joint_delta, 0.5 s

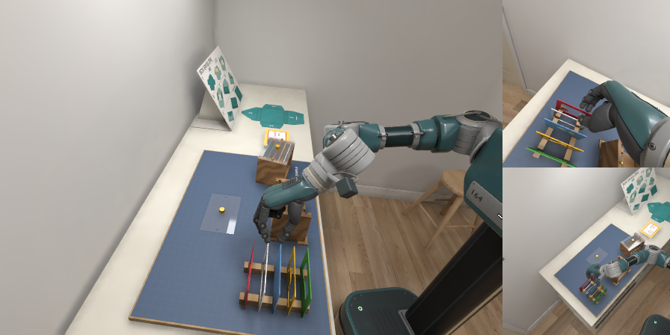R joints 76 17 -60 91 39 -92 77, 645 48 186, 11 25 -96, 97 -25 4, 12, tips 15 34 125, 23 60 125, 6 61 125, -10 40 66, -21 39 60. Torso joints 621. Base. Camera 772 401 642, -15 -78 -61, -99 13 6

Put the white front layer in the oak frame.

R494459462435486538491501t500500500i500500500m500500500r500500500l500500500 B500500500
